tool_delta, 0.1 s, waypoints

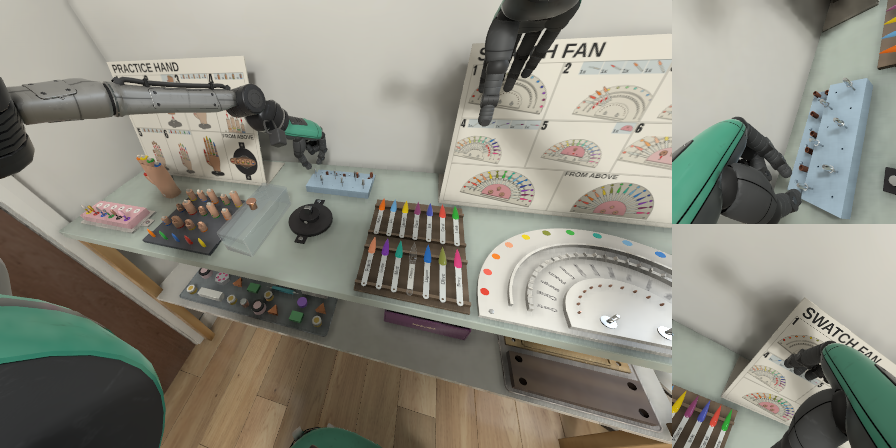R 201 147 371, 0 100 0, 41 0 91, 96, tips 15 -12 123, 21 106 124, 4 106 125, -13 107 122, -28 104 102. L -90 338 559, -1 98 20, -88 8 -48, 5, tips 15 -32 125, 15 -61 125, 6 -44 74, -9 -40 66, -21 -39 59. Camera 404, -7 71 70, 100 10 0

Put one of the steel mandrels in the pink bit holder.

R500500500500500501500 L501500507501500500499t500500500i500500500m500500499r500500500l500500500
